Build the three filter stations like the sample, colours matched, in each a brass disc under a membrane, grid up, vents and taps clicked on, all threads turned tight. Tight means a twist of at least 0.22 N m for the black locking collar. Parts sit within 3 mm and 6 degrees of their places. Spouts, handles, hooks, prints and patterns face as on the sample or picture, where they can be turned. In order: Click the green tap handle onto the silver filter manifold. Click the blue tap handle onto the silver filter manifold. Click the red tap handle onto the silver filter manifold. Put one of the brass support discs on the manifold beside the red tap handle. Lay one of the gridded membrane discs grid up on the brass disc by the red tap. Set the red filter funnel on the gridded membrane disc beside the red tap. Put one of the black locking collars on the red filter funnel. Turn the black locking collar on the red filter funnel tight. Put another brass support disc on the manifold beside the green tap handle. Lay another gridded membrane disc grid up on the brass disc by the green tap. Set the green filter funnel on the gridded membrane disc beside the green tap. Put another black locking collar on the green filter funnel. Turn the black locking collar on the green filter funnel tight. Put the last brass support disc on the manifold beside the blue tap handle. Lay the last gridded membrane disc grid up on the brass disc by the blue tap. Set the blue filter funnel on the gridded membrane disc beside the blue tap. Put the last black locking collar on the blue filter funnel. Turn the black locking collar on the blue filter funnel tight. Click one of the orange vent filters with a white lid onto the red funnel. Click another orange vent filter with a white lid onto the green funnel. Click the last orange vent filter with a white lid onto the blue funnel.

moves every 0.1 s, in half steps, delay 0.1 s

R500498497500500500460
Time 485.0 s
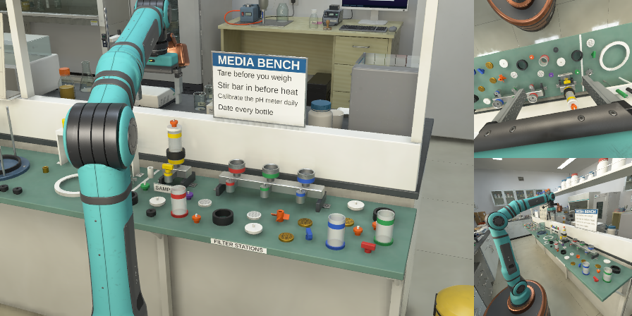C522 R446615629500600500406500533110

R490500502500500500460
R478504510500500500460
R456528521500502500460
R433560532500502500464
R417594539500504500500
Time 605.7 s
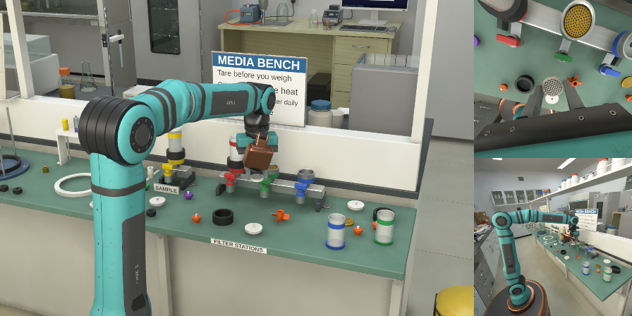C522 R514669624500600500598500519040

R554470622500428500500
R542492596501442498500
R529512564501460498500
R515516531
R505510512
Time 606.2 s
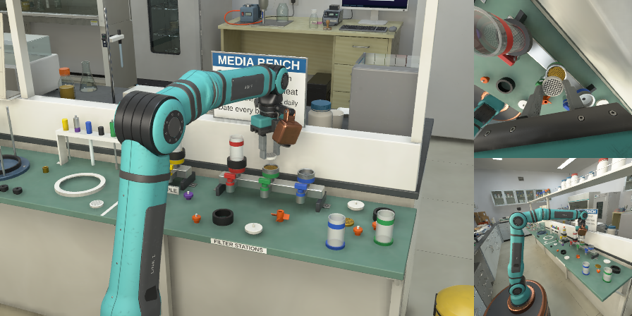C522 R524664646500600499580501560040

hold
hold
hold
hold
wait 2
R498512499
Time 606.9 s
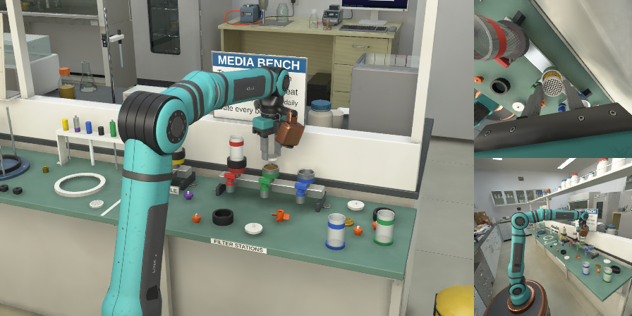C522 R525666648500600500578500563040

R497528497
R497534497
R498528499
R498522499
R498518499
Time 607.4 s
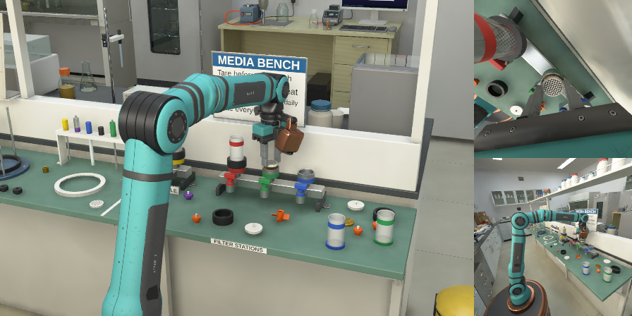C522 R525671648500600500578500563040

R498512499
hold
hold
hold
R498500499500500500510
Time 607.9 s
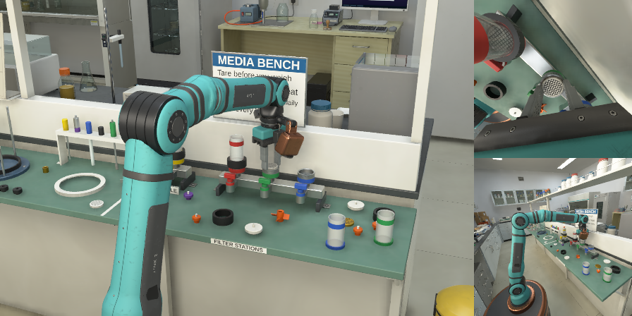C522 R525673648500600500578500563040

hold
hold
hold
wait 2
R500472497500500500504
R506446492
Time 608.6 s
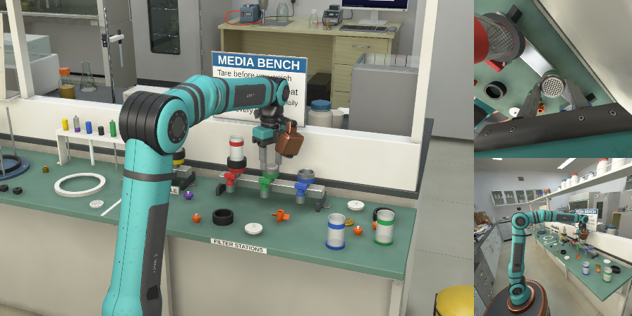C522 R525673648500600500578500563051

R529432469501506498500
R556440443501512498500
R585464415500518500500
R605484398500522500500
R616500389500526500500
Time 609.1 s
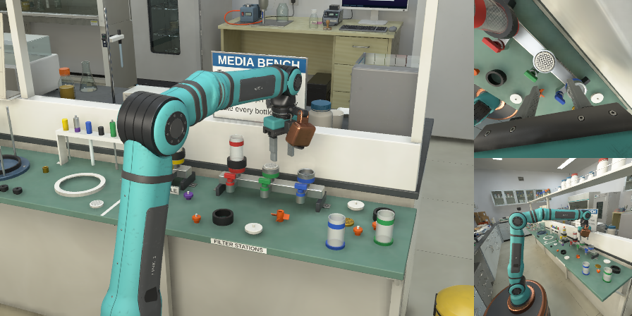C522 R535663639500600500582500557054

R619504386500526500500
R618506383500526500500
R618508383498526499500
R618510383498526499500
R620510384498526499500
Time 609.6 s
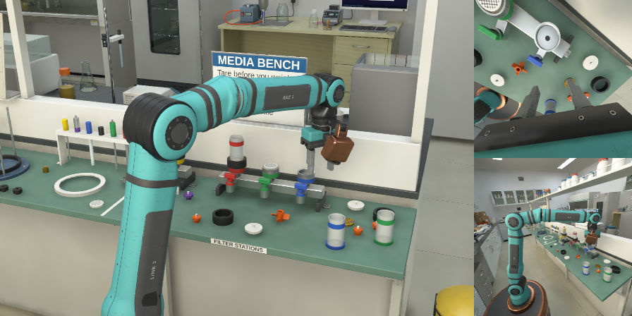C522 R560664615499600500591501541054

R620510384498526499500
R620510384498526499500
R617514384498526499500
R611522392498524499500
R588530412498518499500
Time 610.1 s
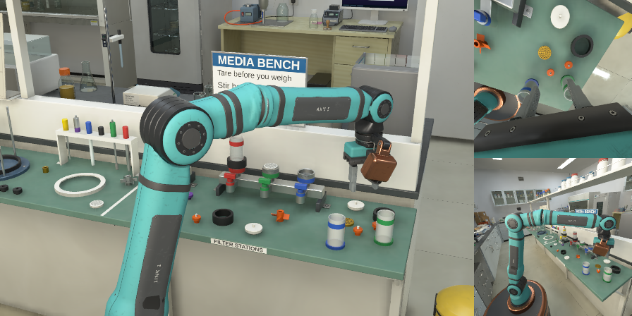C522 R586667592499600500597501523054

R560534438500512497500
R531526466
hold
R501502496498502499500
hold
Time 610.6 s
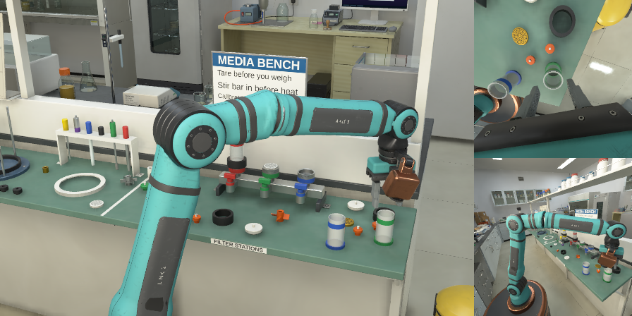C522 R596673581500600500599500516054

hold
R498496499
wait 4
R497522500
R497546503
R497558503
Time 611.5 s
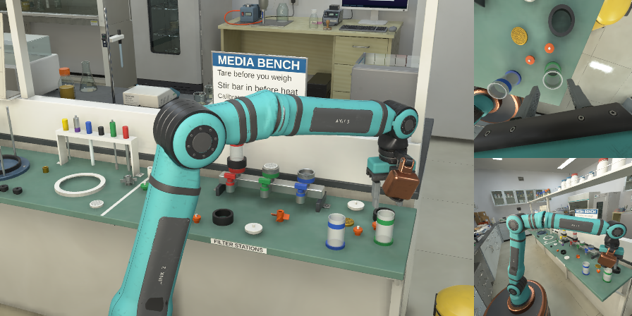C522 R597673581500600500599500515054

R497550500
R498532499
R497522497
R498518499
R497514500
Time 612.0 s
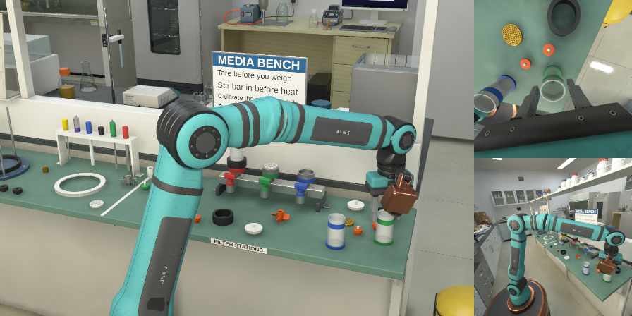C522 R597683582500600500599500515054

R497508500
hold
hold
R498498499
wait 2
R498498499500500500486
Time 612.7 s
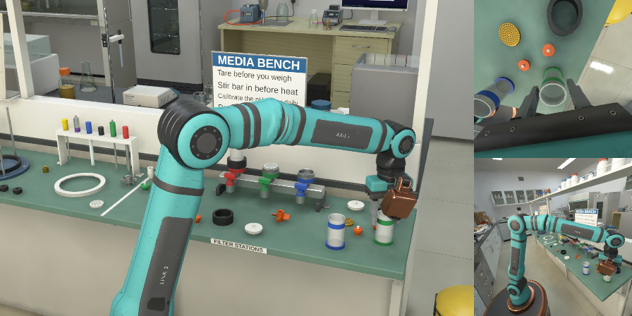C522 R597686582500600500599500515054

hold
hold
hold
R497496497500500500495
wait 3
R497462500500500500506
R497424500
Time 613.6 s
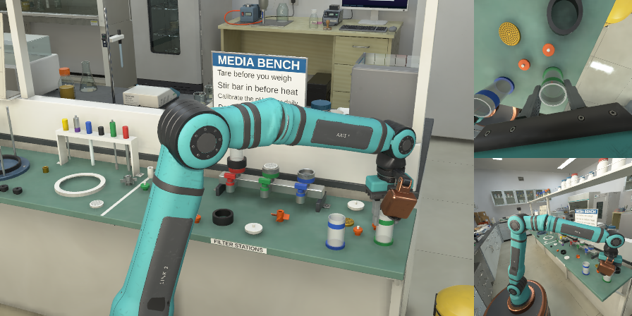C522 R597685582500600500599500515043

R495382503
R488366508501498498500
R467372530501494498500
R439390553500488500500
R410418581500482500500
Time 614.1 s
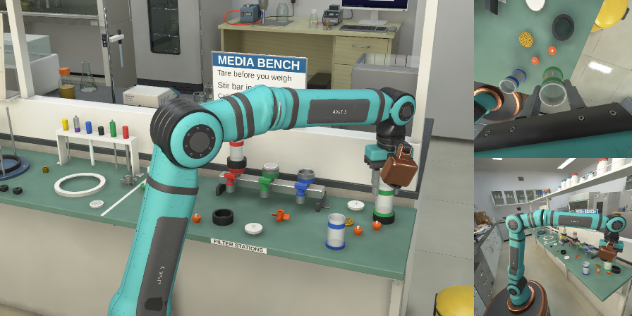C522 R594662584500600500599500517043

R392442599500478500500
R380462610500474500500
R374472614502474501500
R373476615502474501500
R373476615502474501500
